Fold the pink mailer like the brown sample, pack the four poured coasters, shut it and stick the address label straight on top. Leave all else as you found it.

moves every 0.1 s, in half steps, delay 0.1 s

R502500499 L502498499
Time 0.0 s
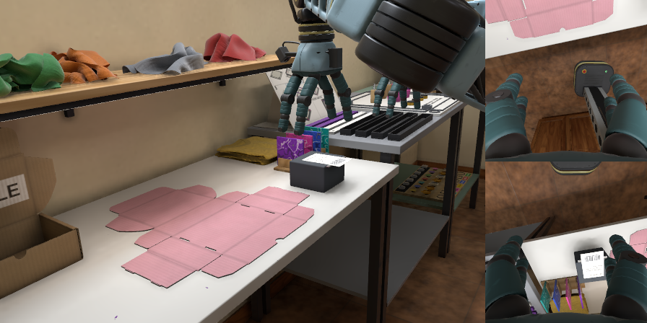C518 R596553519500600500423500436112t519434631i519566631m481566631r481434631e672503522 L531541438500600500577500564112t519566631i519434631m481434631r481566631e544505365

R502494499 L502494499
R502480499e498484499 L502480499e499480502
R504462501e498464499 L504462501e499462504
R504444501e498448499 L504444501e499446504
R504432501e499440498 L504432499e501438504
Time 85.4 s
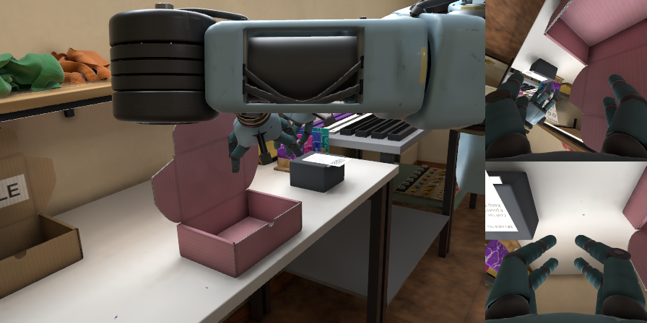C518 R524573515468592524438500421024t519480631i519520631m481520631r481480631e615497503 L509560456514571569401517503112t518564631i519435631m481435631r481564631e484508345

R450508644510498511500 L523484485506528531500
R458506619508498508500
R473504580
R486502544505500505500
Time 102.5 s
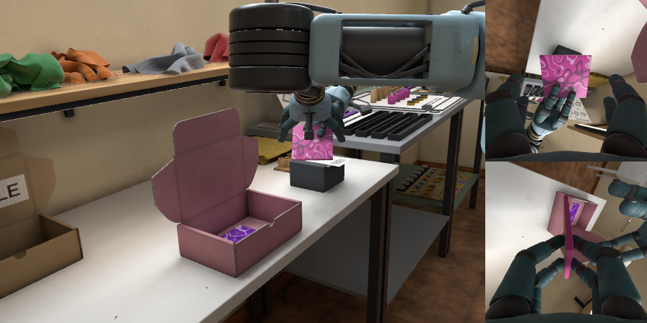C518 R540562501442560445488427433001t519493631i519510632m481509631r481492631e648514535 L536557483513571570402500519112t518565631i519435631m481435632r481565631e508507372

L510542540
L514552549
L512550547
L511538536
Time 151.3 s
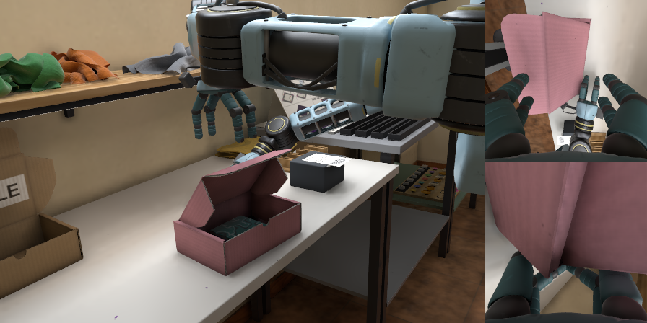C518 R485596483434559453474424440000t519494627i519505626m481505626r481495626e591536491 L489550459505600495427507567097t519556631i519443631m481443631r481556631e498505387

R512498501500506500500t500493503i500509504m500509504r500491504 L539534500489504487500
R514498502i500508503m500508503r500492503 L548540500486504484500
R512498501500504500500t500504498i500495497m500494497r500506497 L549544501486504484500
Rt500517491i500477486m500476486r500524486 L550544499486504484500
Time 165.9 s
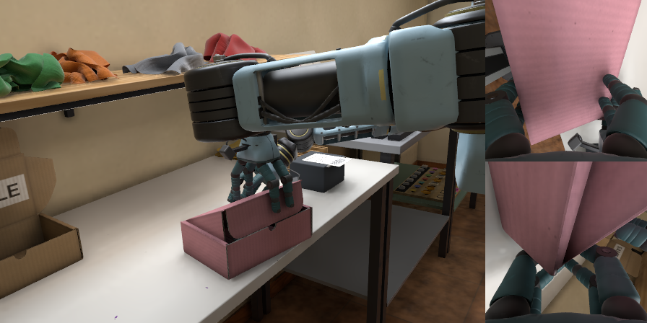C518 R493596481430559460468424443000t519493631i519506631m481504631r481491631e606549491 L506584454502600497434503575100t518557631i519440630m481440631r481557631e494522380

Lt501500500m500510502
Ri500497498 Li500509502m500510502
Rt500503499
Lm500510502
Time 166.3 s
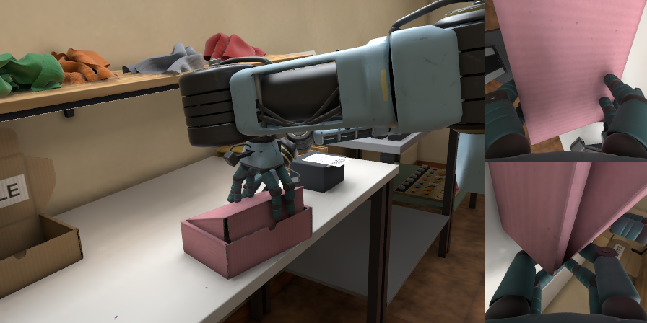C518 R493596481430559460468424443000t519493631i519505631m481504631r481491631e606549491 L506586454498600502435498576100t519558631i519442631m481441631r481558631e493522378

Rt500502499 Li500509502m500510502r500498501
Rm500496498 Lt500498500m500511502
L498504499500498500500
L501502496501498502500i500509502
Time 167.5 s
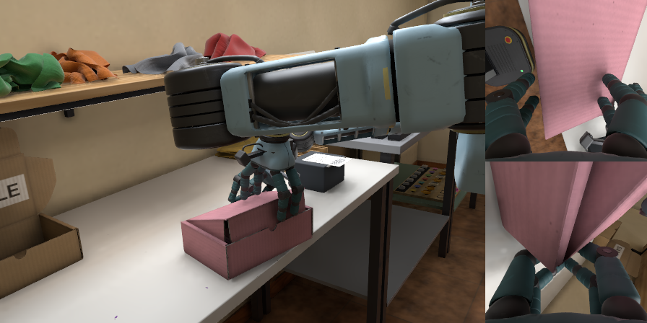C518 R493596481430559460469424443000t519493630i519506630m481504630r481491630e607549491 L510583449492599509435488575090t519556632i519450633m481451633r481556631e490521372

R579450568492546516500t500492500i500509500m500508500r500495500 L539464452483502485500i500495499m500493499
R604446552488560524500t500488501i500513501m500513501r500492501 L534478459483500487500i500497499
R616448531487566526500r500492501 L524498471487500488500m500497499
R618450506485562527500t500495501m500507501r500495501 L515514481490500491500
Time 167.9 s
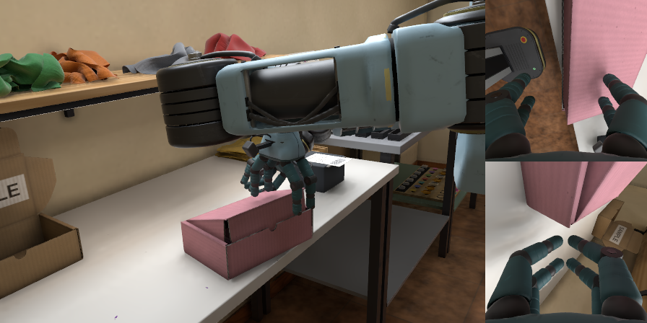C518 R503589492420553473463420452010t519486630i519512630m481510630r481488630e622546496 L516578442499600502435498576097t519557631i519444632m481445632r481557631e489520370

R612454490484556529500t500499500i500502500 L509524488493500494500
R606456482484552529500t500501500 L507528489495500497500
R606470489485552527500i500499500 L505530489
R609486502487556527500i500499500r500501500 L504532491e503508505
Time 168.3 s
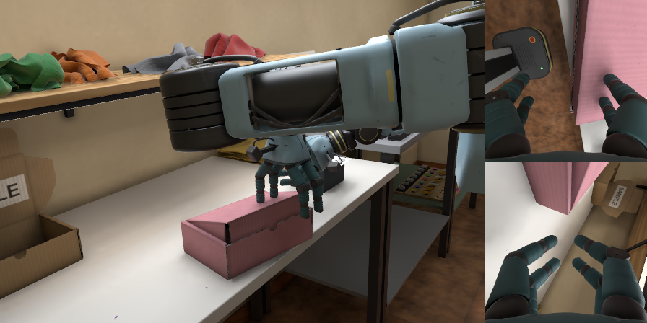C518 R521583493409541498461412472021t519481631i519518631m481517631r481483631e646546492 L518581440502600497435504576098t519558631i519443631m481443631r481557631e489521370

R618502515487562527500t500501500 L504532493
R632518526487572527500i500499500 L503532495t500499500
R644528536485578527500t500501500i500499500m500499500 L502528494r500499500
R652538544485584527500t500501500i500498500
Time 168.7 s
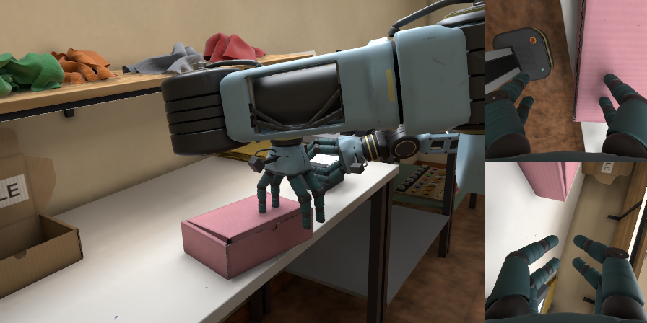C518 R537581494407527523470405490019t519483631i519518631m481517631r481484631e664560468 L519586439503600496435504576098t519558631i519443631m481443631r481558631e489523370

R647540555485578525500i500499500 Lr500498500
R632540572489562518500
R610534585493540511500 L501504498t500497501r500497501
R587526587497522505500
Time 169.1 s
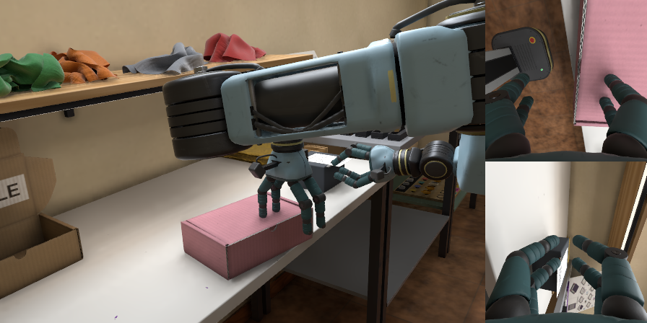C518 R559585503419518556483402508017t519484631i519516631m481516631r481484631e667566430 L519588439503600497435504576099t518559631i519443631m481443631r481558630e489524370

R564516573 L501504498
R539508548 L501504498
Lr500498501
hold
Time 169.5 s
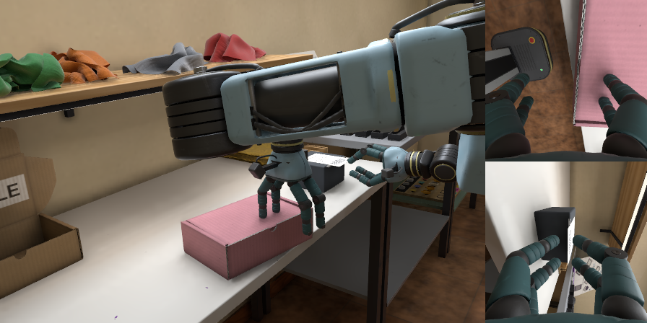C518 R571589515424518563486402511017t519484631i519516631m481516631r481484631e670564432 L519588439502600497435504576098t519557631i519443631m481443631r481557631e489524370

L501498496t500497500
L501486496
L491464496
L470432494t500501500r500499500
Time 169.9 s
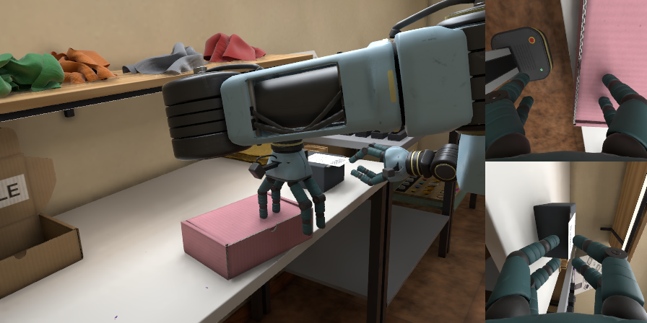C518 R571589516425518563486402511017t519484631i519516631m481516631r481484631e670564432 L519588439502600497435504576096t519555631i519443631m481443631r481557631e489524370

L455414492t500502500r500501500
R501498496 L451414491r500501499
L458430493t500501500
hold
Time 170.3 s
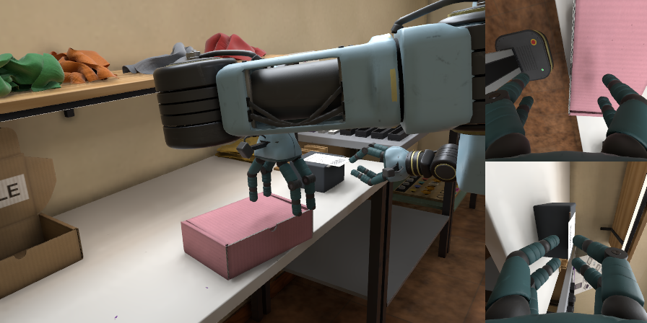C518 R572589516425517563487402511017t519484631i519516631m481516631r481484631e670564432 L513576438503600497435504576097t519556631i519443631m481443631r481556632e488519367

L488478497
hold
hold
hold
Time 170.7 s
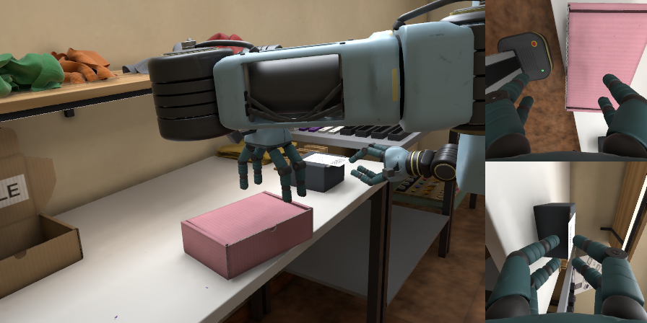C518 R571589516425518563486402511017t519484631i519516631m481516631r481484631e670564432 L510571438503600496435505576097t519557631i519443631m481443631r481557631e487517366

hold
R489498510 L480500497500484500500
R478498521 L460500496501470502500
R468500529 L443502495501458504500
R465500530t500505500i500495500m500495500r500505500 L438502494502452507500
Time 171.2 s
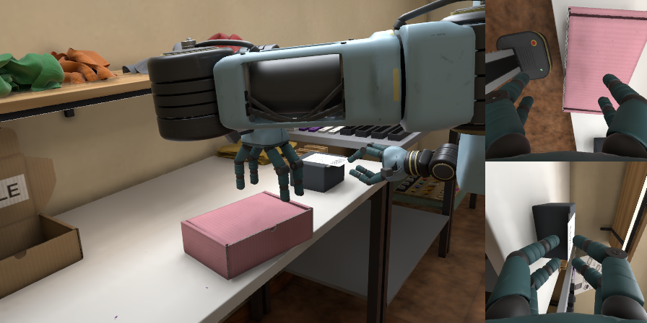C518 R570589517425517563487402511017t519484631i519516631m481516631r481484631e669565434 L508571438503600496430505572097t519557631i519443631m481443631r481557631e487517365

R474500522 L436502493502450507500e494494482
R484498512t500505500i500495500m500495500r500505500 L436500493502450507500e495492486
R495498505t500505500i500495500m500495500r500505500 L434500493502452507500e495490486
R498498501t500505500i500495500m500495500r500505500 L434500493502452507500
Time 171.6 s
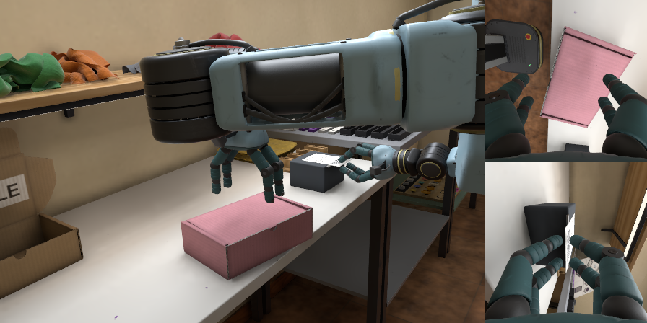C518 R565589522425517563487402511008t519488631i519512631m481512631r481488631e665568438 L497572437501600498414502551097t519557631i519443631m481443631r481557631e486516362

Rt500505500i500495500m500495500r500505500 L435500495502450507500
R498496501t500505500i500495500m500495500r500505500 L435500495502450507500
R500490500t500502499i500496498m500496498r500504498 L435500495503450505500
R498480499t500506497i500490495m500489495r500510495 L435500495503450505500
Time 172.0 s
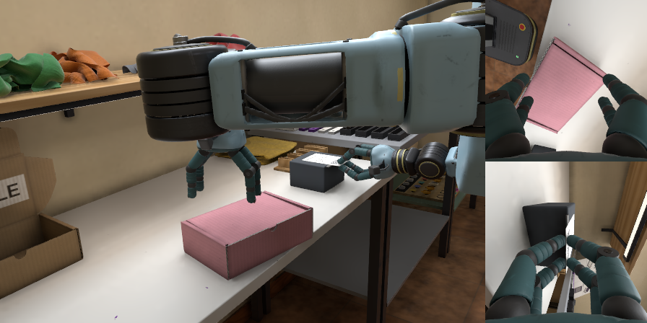C518 R565589522425518563486402511000t519493631i519508632m481508632r481493631e665568439 L487572437498600499403498526097t519557631i519443631m481443631r481557631e485515361

R498464499t500509495i500485492m500484491r500515492 L435502495502450507500
R498446499500498500500t500509495i500485492r500515492 L437500496502452507500
R492418498e519478532 L444500493502458507500
R482400489500494500500e521474547 L454500494503464505500
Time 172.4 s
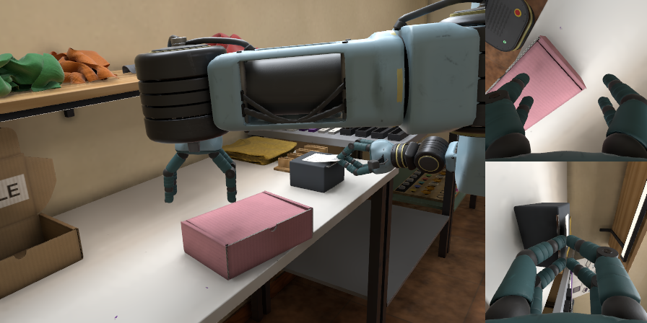C518 R565585522425518563486402511000t519495630i519506631m481506631r481494631e666568440 L476572436495600499400495498097t519557631i519443631m481443631r481557631e485516360

R467412460501478498500i500486493 L470500496501476504500
R454438424501458496500
R446466393500444494500
R440480375500436492500
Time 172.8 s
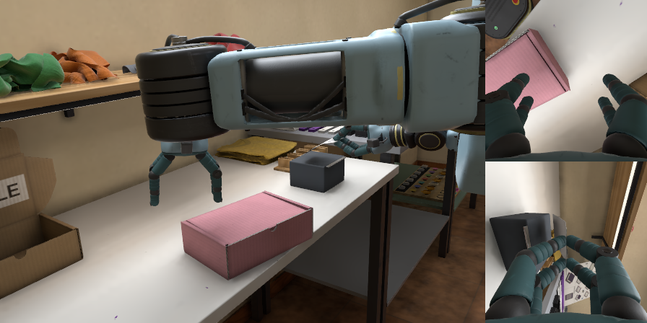C518 R560571518419519556484402510000t519495630i519506630m481506630r481494630e671561449 L470572436494600499402493483097t519557631i519443631m481443631r481557631e485515361

R438486366500434492500
R437490363500432492500
R435490361500432492500
R436492365500432492500
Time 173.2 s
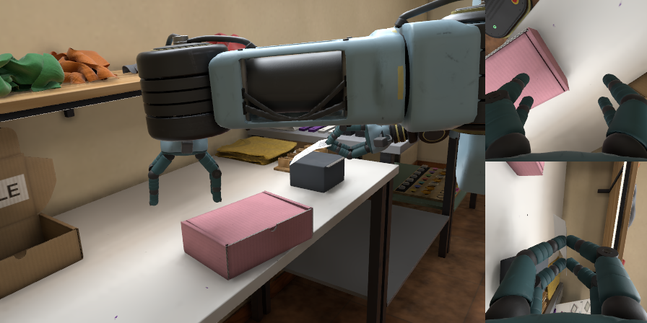C518 R550568497406522526478403503000t519495630i519506630m481506630r481494630e676548466 L470572436493600498402493482097t519557631i519443631m481443631r481557631e485515361

R445494386500442492500
R457498414500454492500
R464500435500462494500
R465500445500466494500
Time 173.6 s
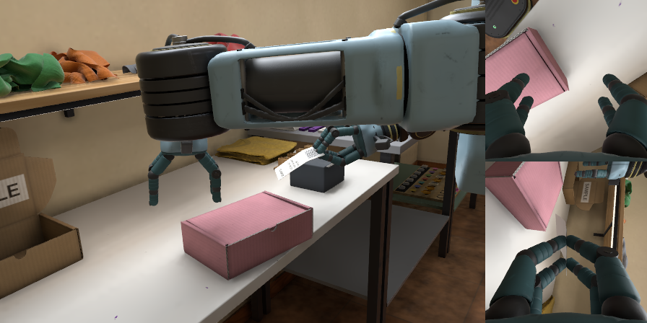C518 R540567478404526495474403495000t519495630i519506630m481506630r481494630e668538484 L470572436493600498402493482097t519557631i519443631m481443631r481557631e485515361

R464500455501470496500
R465502468501474496500
R463502476501476496500
R462504480501478496500
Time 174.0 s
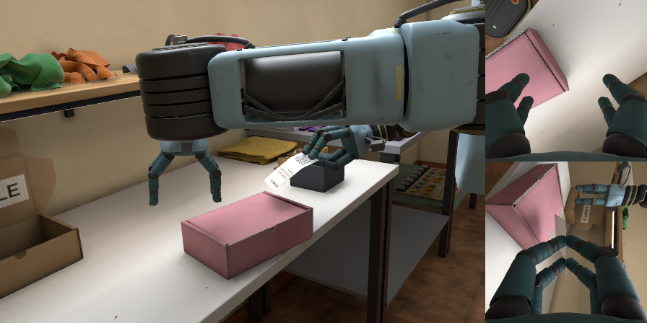C518 R533567469406528478473404491000t519495630i519506630m481506630r481494630e658532494 L470572436493600498402493482097t519557631i519443631m481443631r481557631e485515361

R461504482501480496500
R461506482501480496500
R452506477501476496500
R426510466502464494500
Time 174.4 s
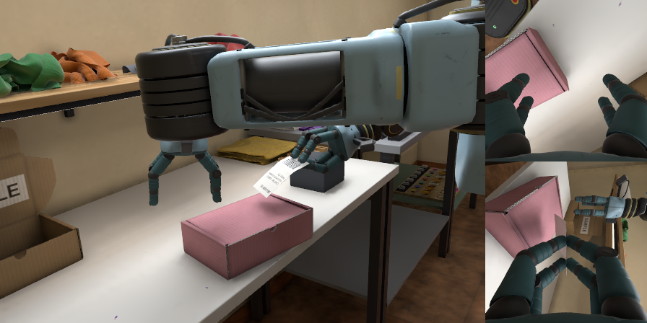C518 R527568466410529468473404489000t519495630i519506630m481506630r481494630e646525501 L470572436493600498402493482097t519557631i519443631m481443631r481557631e485515361

R401514459504452493500
R395516460507450489500
R408512465507456489500
R440506476504470493500
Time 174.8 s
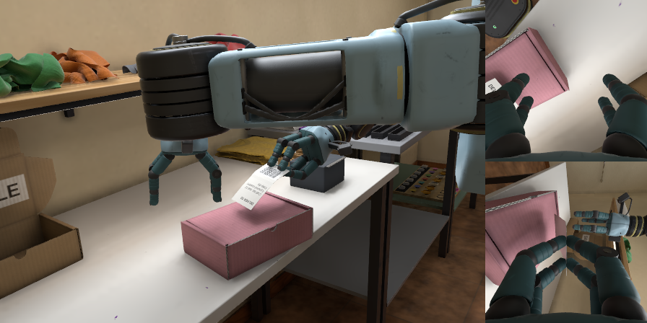C518 R513570460420531449474405483000t519495630i519506630m481506630r481494630e621513505 L470572436493600498402493482097t519557631i519443631m481443631r481557631e485515361

R471500486503484497500
hold
hold
hold
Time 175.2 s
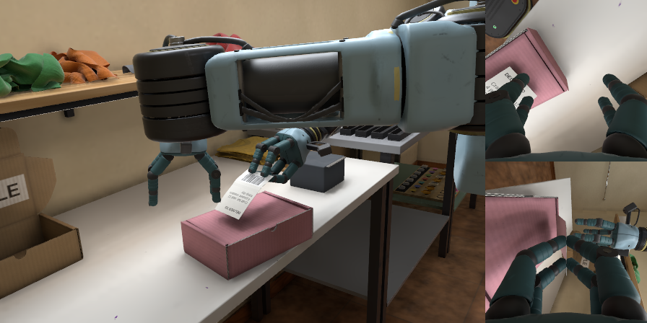C518 R506571457428534439474406478000t519495630i519506630m481506630r481494630e607507502 L470572436493600499402493482097t519557631i519443631m481443631r481557631e485515361

R501500498
hold
hold
R503512497 L508508502
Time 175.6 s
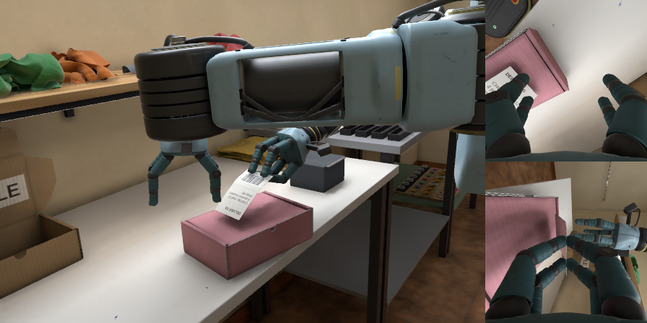C518 R506571457428534439474406478000t519495630i519506630m481506630r481494630e606507502 L470572436493600498402493482097t519557631i519443631m481443631r481557631e485515361

R501534496500502500500 L516522510
R501548496506502493500 L525534517
R504554499515502481500 L527542522
R506546500524500471500 L527546522
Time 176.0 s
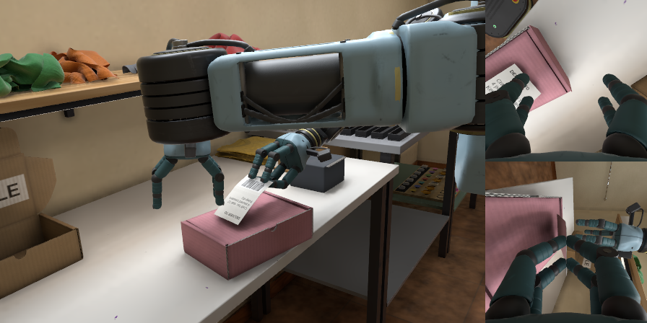C518 R506575457428535440473406477000t519495630i519506630m481506630r481494630e606510502 L471575437493600498402493482097t519557631i519443631m481443631r481557631e486517362

R507538504528500466500 L528548520
R505530503527500468500 L523546514502502501500
R505522503524500473500 L516544508
R505514503518500480500 L509540504
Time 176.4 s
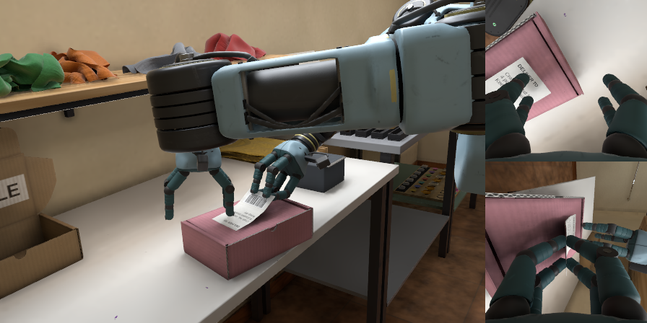C518 R507583457435553445459415466000t519495630i519506630m481506630r481494630e599502499 L475582441493600498402493482097t519557631i519443631m481443631r481557631e487520365

R504506501t500507497i500487493m500487493 L504536501
R499496496508500492500t500503498i500494497m500493497r500507497 L502528499
R492484492509500490500t500499500i500501500m500501500r500499500 L502520499500500500500
R489482489513500483500t500498500i500503500m500502500r500497500e466454464
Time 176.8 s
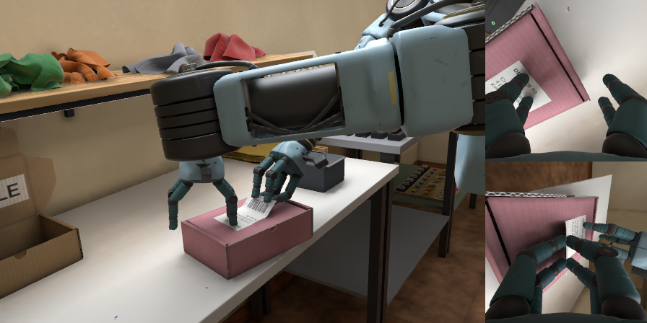C518 R507584458440563450452422460000t519494630i519506630m481506631r481494630e594496495 L476587441494600499402494483098t519557631i519443631m481442631r481557631e488522366

R487484486521500475500i500502500r500498500e458448454
R487492486527500468500t500499500i500502500m500502500r500498500e454454448
R489498489530500464500t500496500i500505500m500505500r500495500e449458441 Lm500501501
R490502491533500461500t500480500i500517500m500517500r500480500e445466436
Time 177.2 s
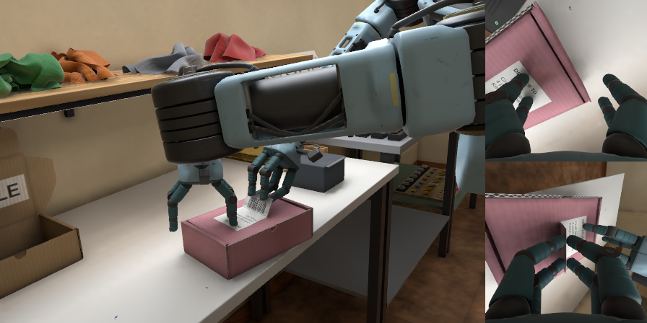C518 R505582456449574456444432453000t518492630i519508630m481508631r481492630e588488489 L476588441496600500402496483098t519557631i519443631m481443631r481557631e488523366

R491508494535500462500t500474500i500518500m500518500r500474500e444472431
R493512494535500462500t500474500m500515500r500473500e444482431
R495512497533502463500t500483499r500480500e445492434
R498508501530502464500t500490499i500503500r500488500e454496440
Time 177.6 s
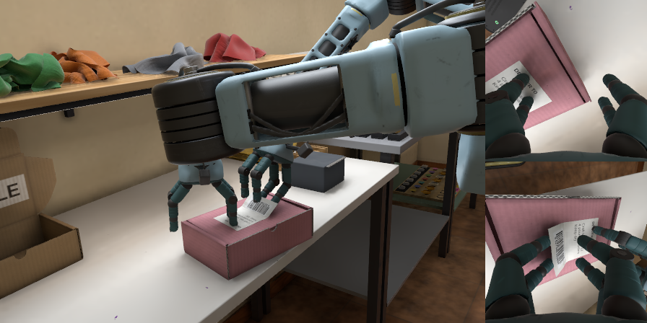C518 R504583455466589470432455442038t518470630i519524631m481524631r481472630e580483479 L476588441496600501402496483098t519557631i519443631m481443631r481557631e488523366

R503504505529502468500t500502500i500494499m500493499r500505500e460500446 Li500501501
R508504508526500474500t500511500i500487497m500486497r500516499 Li500503501
R513504512520500478500t500516499i500482495m500481495r500522497 Li500504502m500505502
R517500515512500485500i500486496e491502487 Lm500506502
